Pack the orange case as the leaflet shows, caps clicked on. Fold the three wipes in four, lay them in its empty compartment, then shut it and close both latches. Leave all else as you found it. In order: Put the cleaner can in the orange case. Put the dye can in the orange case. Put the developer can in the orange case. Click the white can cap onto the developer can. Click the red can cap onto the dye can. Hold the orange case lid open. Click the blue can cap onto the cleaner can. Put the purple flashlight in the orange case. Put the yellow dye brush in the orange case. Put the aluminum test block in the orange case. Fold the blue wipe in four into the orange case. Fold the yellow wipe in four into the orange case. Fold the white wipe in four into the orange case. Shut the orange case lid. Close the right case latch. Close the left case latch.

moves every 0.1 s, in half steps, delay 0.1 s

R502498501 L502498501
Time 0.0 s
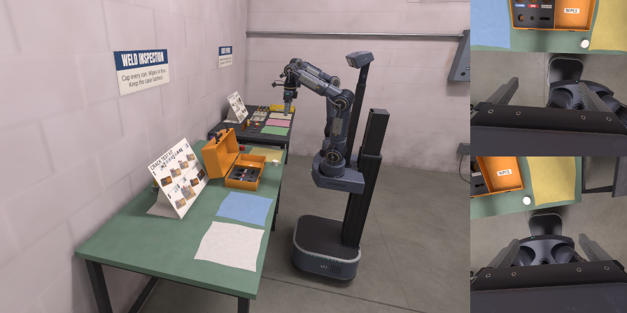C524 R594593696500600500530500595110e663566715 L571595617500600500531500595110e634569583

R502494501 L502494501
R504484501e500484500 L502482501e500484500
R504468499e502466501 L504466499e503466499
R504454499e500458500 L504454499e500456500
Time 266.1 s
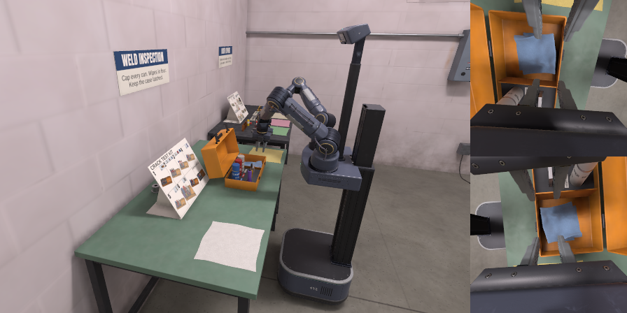C524 R544666664486593465403495525033e609571722 L539666643498599511597505475033e550565571

hold
hold
B500497500
B499487500
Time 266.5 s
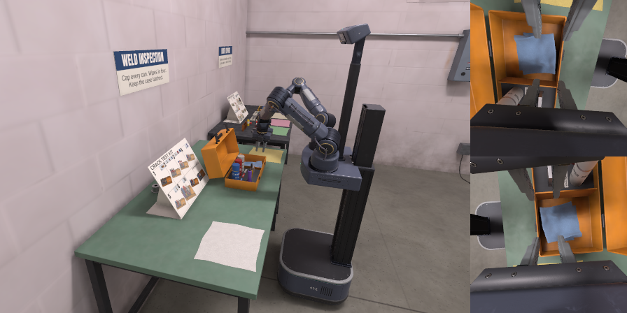C524 R544666664486593465403495525033e609572723 L539666644498599511597505475033e550565571

B499473500
B498460500
B498450500
B497442501
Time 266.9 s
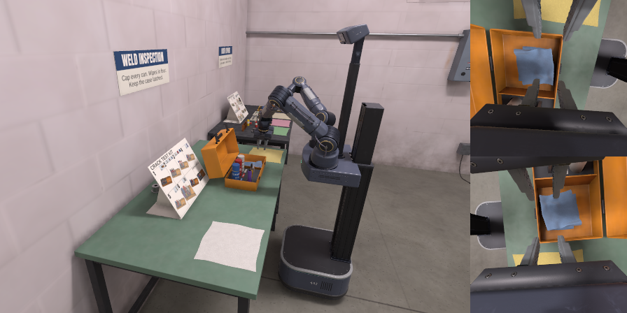C524 R547666674486593465403495525033e612572732 L542666653498599512597505475033e553565581

B497439501
B497441500
B498445500
B498454500
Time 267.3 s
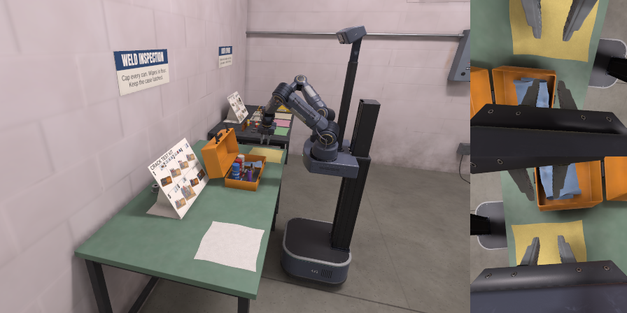C524 R556666702486592465403495525033e619572757 L551666681498599511597505475033e561565605

B498464500
B499477500
B500490500
hold
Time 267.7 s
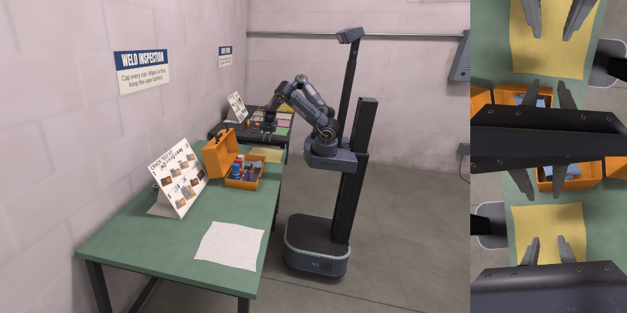C524 R560666715486592465403495525033e624572772 L555666694497599511597505475033e566565621

hold
hold
hold
hold
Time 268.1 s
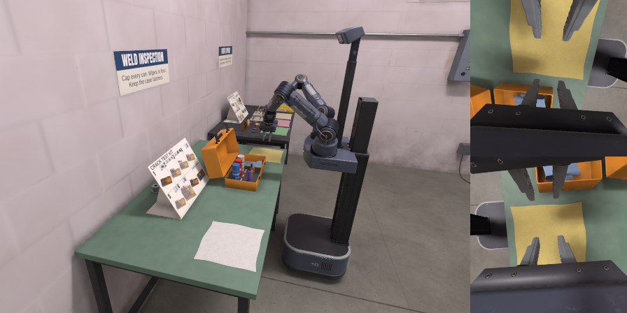C524 R560666714486593465403495525033e624572773 L555666693498599511597505475033e566565621

hold
hold
R486498516500500500503 L519498490500500500503
R469500534 L536500483
R464500536 L541502485
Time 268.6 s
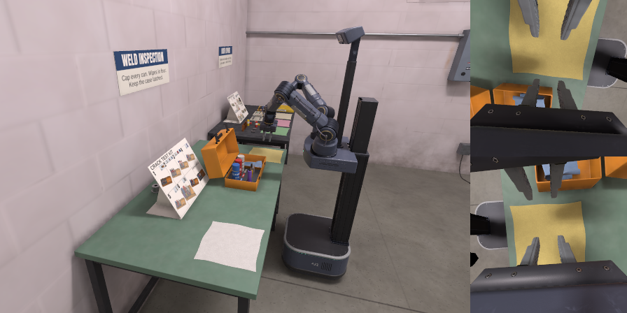C524 R558666716486593465403495525033e624572773 L556666693498599511597505475033e567565621

R463502532500502500500 L541502491500498500500
R463504527503514497500 L539502497498488499500
R467506522506524494500 L535506504499478497500
R467506516509530493500 L531508509499472497500
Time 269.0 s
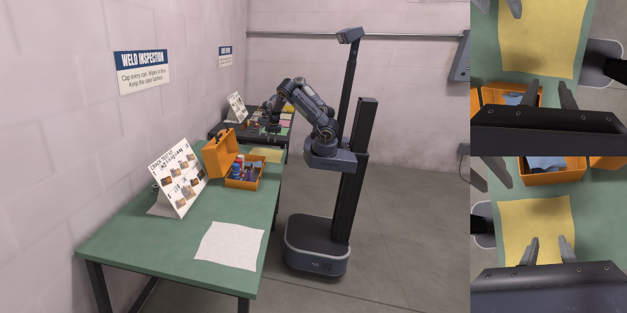C524 R550667723486593466404496529036e621576774 L565666691497599511598505479036e570561622

R468508512509530493500 L529510513497470497500
R469508510509532493500 L530510517497470497500
R469508510508532494500 L530510517497472497500
R469508508508532494500 L530510517497472497500
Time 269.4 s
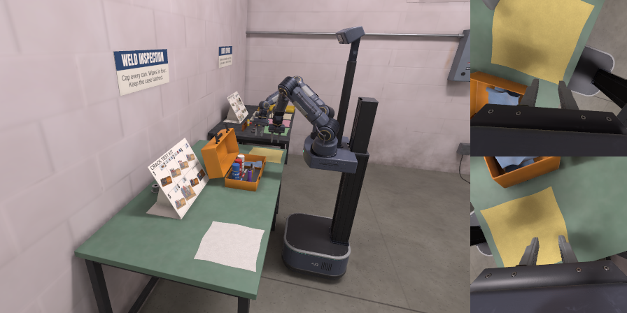C524 R543669727485596475413499550036e615575769 L571669695497600508600503501036e572560629

R472510507507530492500 L528510516497472497500
R475512506507530492500 L526512516499472497500
R479512505507530492500 L522512516499470497500
R484514503506532494500 L518514515499468497500
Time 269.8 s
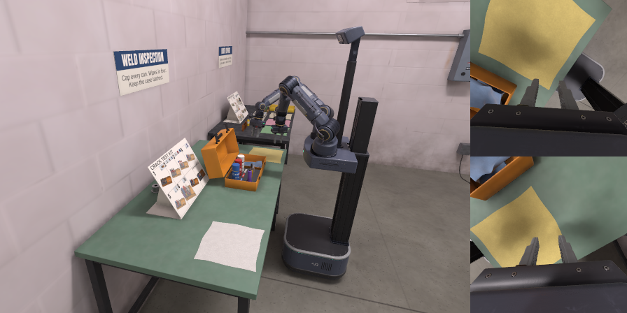C524 R537671729485597483425500567036e608574763 L576671698498600506598501519036e575560637

R490516499504532495500e478508484 L514516514498470499500
R495518496502534494500 L513518511498468499500
R498518495500532494503 L509520510498468499503e501512526
R498518493502532494500 L505520510500468500500
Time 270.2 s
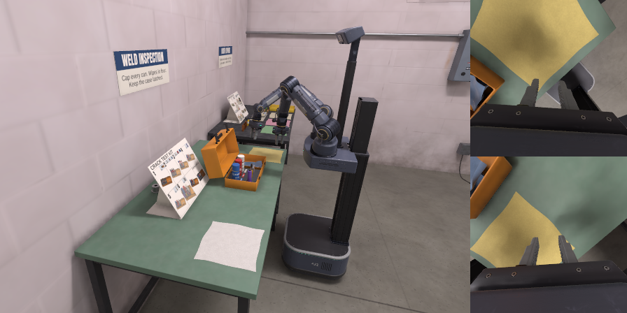C524 R533675729487599490446501584036e603575759 L580675702498600504589500545036e578561644

R499520491503534492500 L505520510501466498500
R501520492503534492500 L507518509499466497500
R500520494502532494500 L505520510498468499500
R500518494502532494500 L505520510500468500500
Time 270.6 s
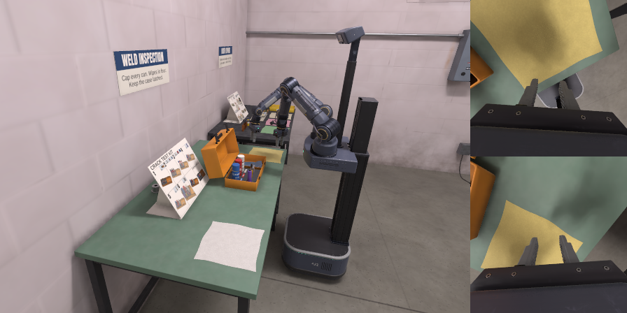C524 R533680728491599495469502595039e598576754 L581680705499600502575499566039e579563650

R503520492500532494500 L506520508500468500500
R501520492502532494500 L507520511499468497500
R500520494502534494500 L505520510499468497500
R501520492502532494500 L506520508500468500500
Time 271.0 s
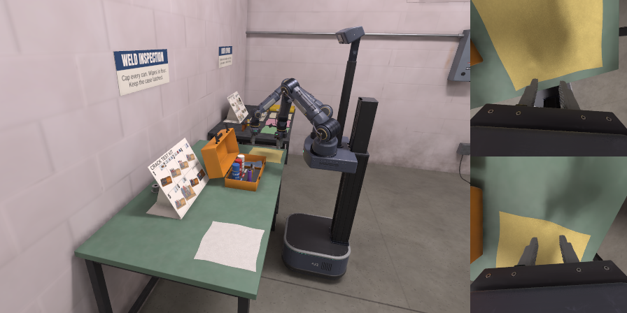C524 R533684727494600498494502600039e595578749 L582684707499600501557499582039e581566656

R503520492502534494500 L505520510500466500500
R501518492500532494500 L507520511498468499500
R501522492500530494500 L506522508498470499500
R500528494501518496500 L505528504500482500500
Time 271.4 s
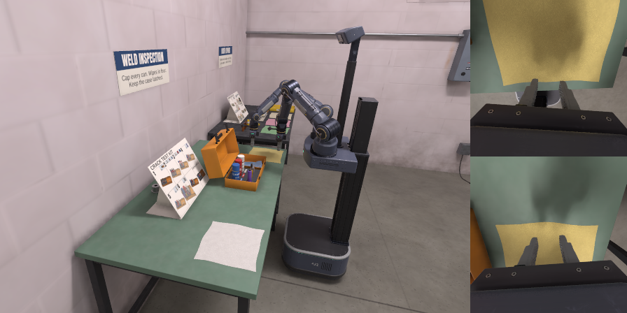C524 R533689725499600499519501598039e591580745 L583689710500600500535500594039e583569661

R501536496 L502536501
R503542499e486534504 L501542498
R502540501 L501540498500500500500
R503522499 L503522499
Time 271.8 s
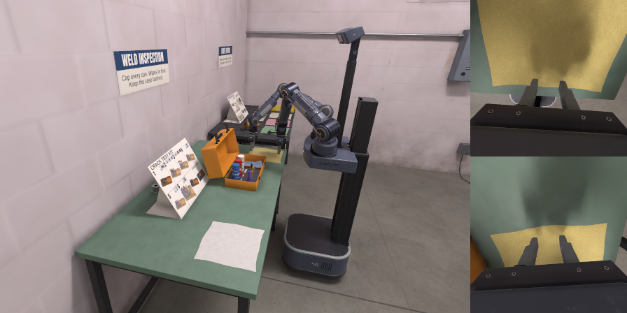C524 R532697725500600500527500596039e587586744 L583697711500600500527500596039e584574666

hold
L501498498
R501498498
hold
